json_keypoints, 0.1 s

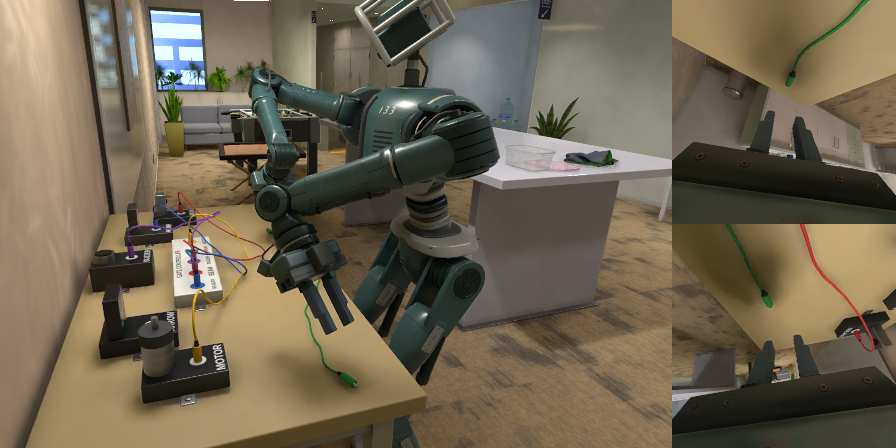R 371 -185 102, 10 -67 -74, 99 12 2, 27. L 394 490 99, -28 61 -74, -90 -43 -1, 27. Base. Camera 606 1064 460, -32 -89 -32, -94 33 2
{"right": {"points": [359.1, -105.2, 190.4, 347.1, -187.8, 101.0, 394.2, -182.3, 102.1]}, "left": {"points": [427.6, 417.1, 188.2, 372.8, 480.3, 99.1, 415.1, 500.3, 99.6]}, "base": [0.0, 0.0, 0.000]}

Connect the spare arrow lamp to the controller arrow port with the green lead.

{"right": {"points": [343.7, -109.0, 159.9, 331.9, -195.4, 74.1, 378.9, -189.1, 74.4]}, "left": {"points": [424.6, 430.5, 159.5, 368.7, 496.4, 73.0, 411.2, 516.0, 73.2]}}
